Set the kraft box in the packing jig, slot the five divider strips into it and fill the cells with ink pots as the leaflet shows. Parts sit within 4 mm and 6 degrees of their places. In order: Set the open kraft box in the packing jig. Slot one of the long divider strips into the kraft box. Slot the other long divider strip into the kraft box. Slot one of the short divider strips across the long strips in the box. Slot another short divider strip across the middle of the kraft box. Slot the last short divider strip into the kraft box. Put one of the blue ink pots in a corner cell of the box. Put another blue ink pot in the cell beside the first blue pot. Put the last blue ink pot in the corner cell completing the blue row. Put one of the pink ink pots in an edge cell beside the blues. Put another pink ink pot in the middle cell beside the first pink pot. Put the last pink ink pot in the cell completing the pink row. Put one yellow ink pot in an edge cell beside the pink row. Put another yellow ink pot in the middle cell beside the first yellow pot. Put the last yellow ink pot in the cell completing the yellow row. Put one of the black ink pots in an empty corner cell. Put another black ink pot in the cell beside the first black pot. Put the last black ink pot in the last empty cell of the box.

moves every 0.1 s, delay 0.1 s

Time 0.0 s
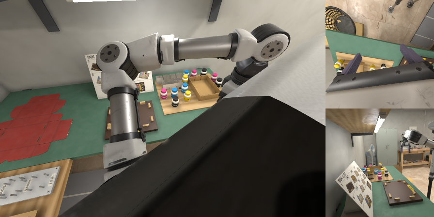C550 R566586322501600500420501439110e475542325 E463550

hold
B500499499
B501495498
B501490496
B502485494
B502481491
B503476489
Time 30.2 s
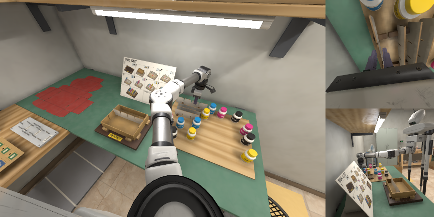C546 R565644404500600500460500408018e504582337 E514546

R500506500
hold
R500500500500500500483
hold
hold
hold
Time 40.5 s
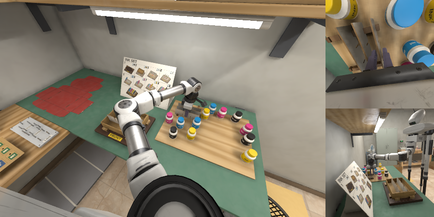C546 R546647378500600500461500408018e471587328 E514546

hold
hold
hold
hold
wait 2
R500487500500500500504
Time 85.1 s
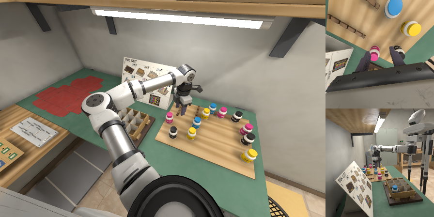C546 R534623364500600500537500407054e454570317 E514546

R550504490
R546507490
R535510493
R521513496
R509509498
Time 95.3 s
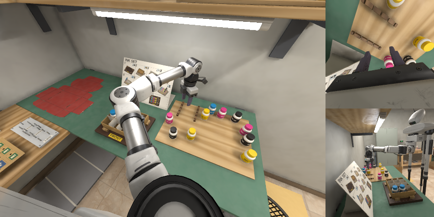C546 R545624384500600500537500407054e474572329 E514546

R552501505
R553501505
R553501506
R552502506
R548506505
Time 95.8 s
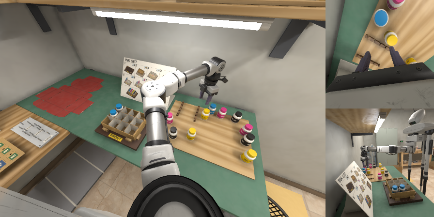C546 R574625387500600500537500407054e500571336 E514546

R536511504
R522514503
R509509501
R503503500
hold
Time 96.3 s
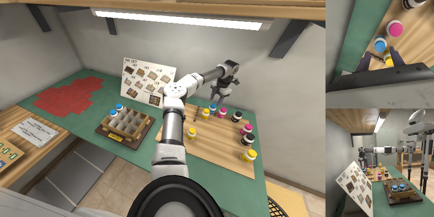C546 R591630389500600500537500407054e517574336 E514546

R500500500
R499502500
R500511500
R501520500
R501523500
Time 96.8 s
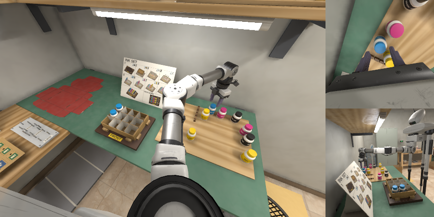C546 R591633389500600500537500407054e517575337 E514546

R500520500
R500512499
hold
R500500500
R500500500500500500477
hold
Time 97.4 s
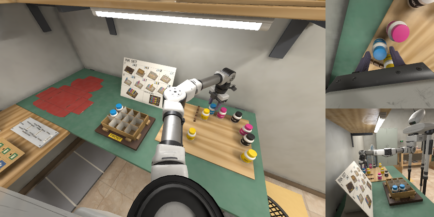C546 R591640389500600500537500407054e517579337 E514546

hold
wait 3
R500500500500500500495
hold
hold
R500486500
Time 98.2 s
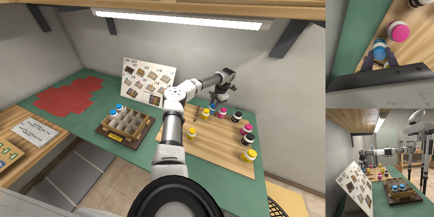C546 R591640389500600500537500407035e517579337 E514546

R500471500e501489500
R498456500
R494450499
R483449497
R471456494
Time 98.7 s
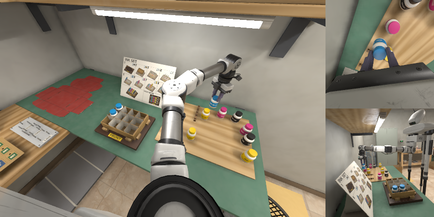C546 R589619389500600500537500407035e516570336 E514546

R458471493
R450485492
R445495491
R444499490
R444500490
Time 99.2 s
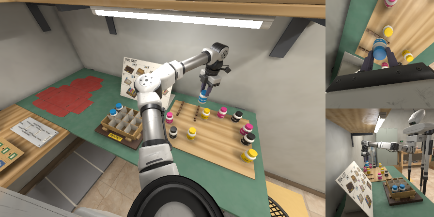C546 R564608384500600501537501407035e493563334 E514546

R444501490
R444501490
R445500490499500500500e455506479
R445500490
R445501490
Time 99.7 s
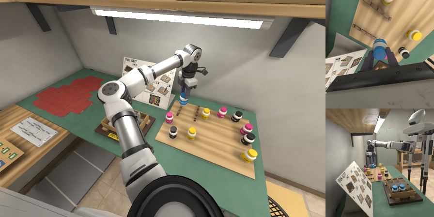C546 R534608379500600500537500407035e466564324 E514546

R445500490e462494471
R445500490e465487468
R445499490
R445500490
R445500491
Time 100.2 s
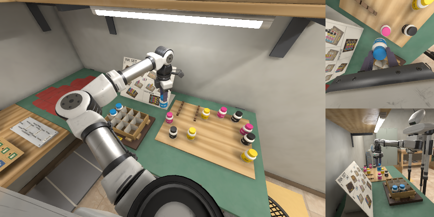C546 R504608374500600500537500407035e446562308 E514546

R445500491
R445499490
R445499490
R445500490
R445500490
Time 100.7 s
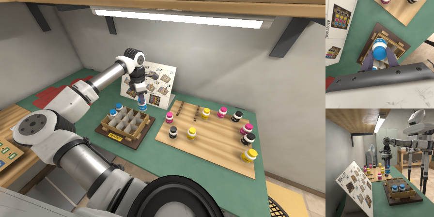C546 R474608368500600501537500407035e433564291 E514546

R445500490
R445500491
R445500491
R446500490499500500500
R447502490
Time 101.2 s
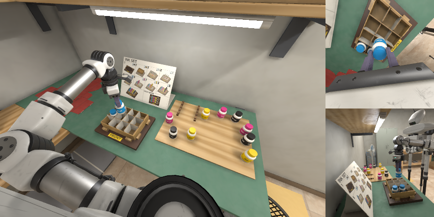C546 R444608363500600500537500407035e426565277 E514546

R449505491
R461510493
R476513496
R489510498
hold
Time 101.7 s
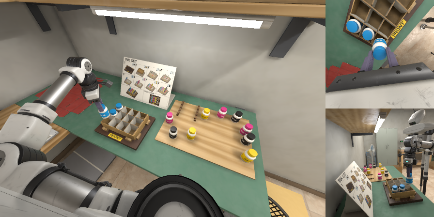C546 R423613359500600499537499407035e424568270 E514546

hold
hold
R501508501
R501516501
R501519501
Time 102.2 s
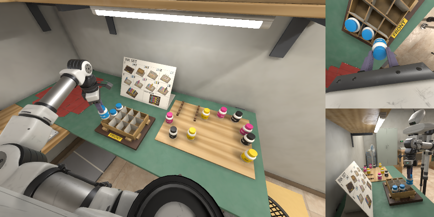C546 R423616359500600500537500407035e423569270 E514546

R500517501501500500500
R500517500
R500518500
R501521500
R500523500
